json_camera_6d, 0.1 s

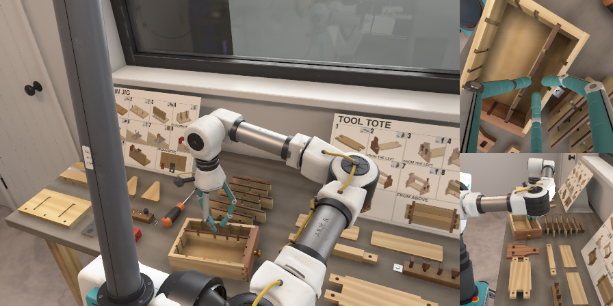R -39 203 1072, 8 85 52, 29 -52 80, 19, tips 0 -16 199, 14 8 200, -14 8 200. Base. Camera 831, -9 -83 -55
{"arm": {"position": [-0.039, 0.203, 1.072], "rotation": [-0.954, -0.084, 0.288, 0.288, -0.522, 0.803], "gripper": 0.019, "thumb": [0.000, -0.016, 0.199], "index": [0.014, 0.008, 0.200], "middle": [-0.014, 0.008, 0.200]}, "base": [0.000, 0.000, 0.000]}

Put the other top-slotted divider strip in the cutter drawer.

{"arm": {"position": [-0.012, 0.157, 1.111], "rotation": [-0.939, -0.110, 0.326, 0.333, -0.524, 0.784], "gripper": 0.019, "thumb": [0.000, -0.016, 0.199], "index": [0.014, 0.008, 0.200], "middle": [-0.014, 0.008, 0.199]}, "base": [0.000, 0.000, 0.000]}
